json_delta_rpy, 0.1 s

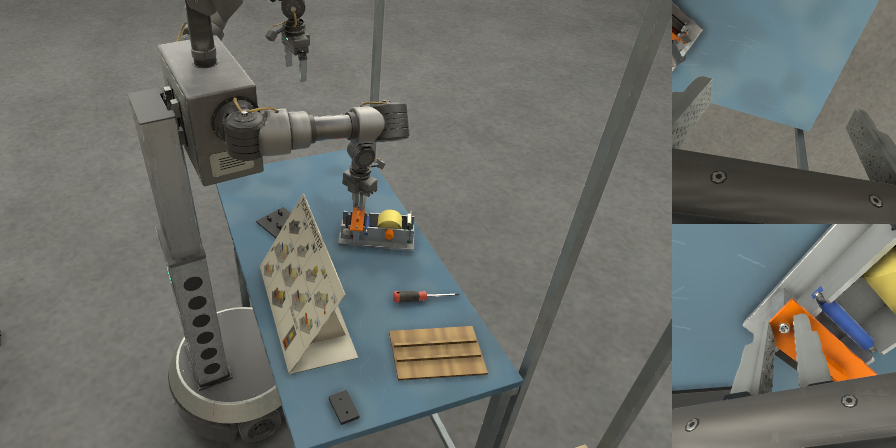R 465 -124 941, 0 0 -100, 41 -91 0, 17. L 361 140 1332, 0 0 -100, 0 100 0, 110. Base. Camera -248 -1452 2124, 33 69 -64, 91 -42 0

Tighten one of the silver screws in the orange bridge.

{"right": {"rotation": {"roll": 0.0, "pitch": 0.0, "yaw": 12.5}}}
